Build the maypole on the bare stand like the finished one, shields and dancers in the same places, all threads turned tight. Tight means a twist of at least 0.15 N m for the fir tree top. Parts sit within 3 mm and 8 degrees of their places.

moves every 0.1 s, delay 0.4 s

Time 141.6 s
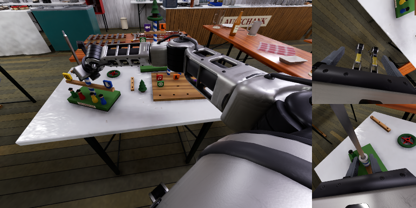C545 R415577372435564542554499584031e521536336 L424528279500600500579500561110e399486213 E462545

R543496513
R547497516499498500500
R549497517
R549497517500499500500e543497495
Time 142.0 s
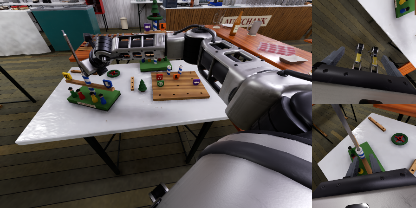C545 R428571371435564541553499585031e536531339 L424528279500600500579500561110e399486213 E462545

R549497516500498500500e542496492 Le499499500
R549498516e539497490
R549498517500498499500
R548497517
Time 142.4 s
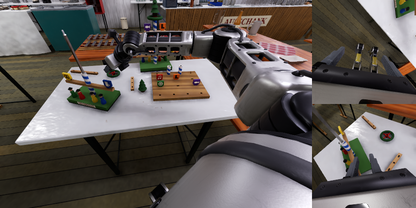C545 R450570379434564539551500586031e556531339 L424528279500600500579500561110e399486213 E462545

R549497517500499500500
R549497517499498500500
R548497517
R547497516
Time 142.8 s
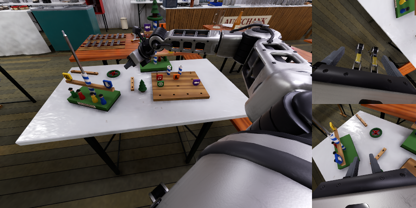C545 R472568386433564538549500587031e573531333 L424528279500600500579500561110e399486213 E462545

R542498514500498499500
R534498512
R524499509
R517499506
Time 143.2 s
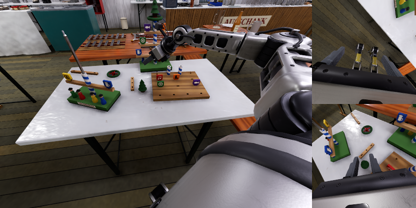C545 R493567393432564536547501588031e585532327 L424528279500600500579500561110e399486213 E462545

R509499503
R504500501
R502500501
hold
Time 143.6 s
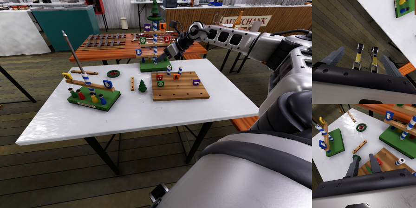C545 R505566398432564535546500589031e590532324 L424528279500600500579500561110e399486213 E462545

R500500500
hold
B501500501
B507500506
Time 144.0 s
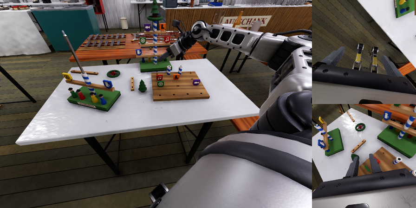C545 R507566398432564535546500589031e590532323 L424528279500600500579500561110e399486213 E462545

B520500514
B535501524
R497502501500499500500 B546501533
L498501500 B554502539
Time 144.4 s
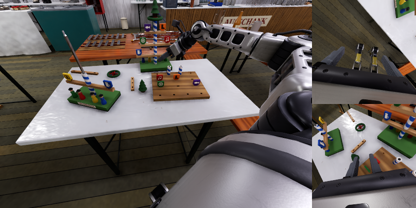C545 R506566398432564535546500589031e590532324 L424528279500600500579500561110e398486213 E462545

B558502541
B558502541
B555502539
B548502534
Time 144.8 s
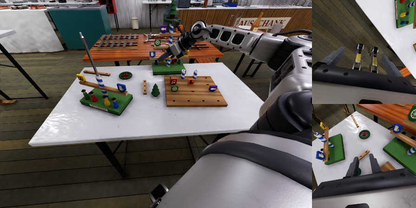C545 R506566398431564535545500589031e590532324 L424528279500600500579500561110e398486213 E462545

B537501527
B523501518
R503499499 L502499500 B509500508
B501500508
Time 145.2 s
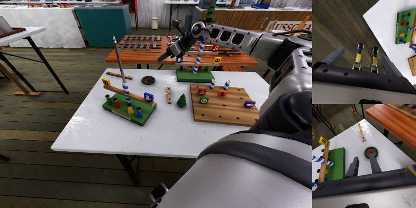C545 R506567398432564534545500589031e590532323 L424528279500600500579500561110e399486213 E462545

B499500518
R498500500 L499500499 B499500534
R497500500 B500500548
R498500500 B501500558
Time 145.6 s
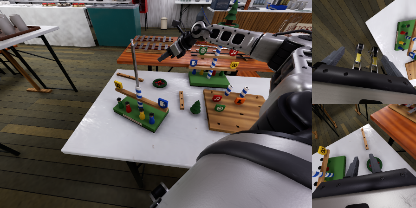C545 R507566398432564535545500589031e590532323 L424528279500600500579500561110e398486213 E462545

R499500500 B501500565
R499500500 B500500569
L500500499 B500500570
B500500567
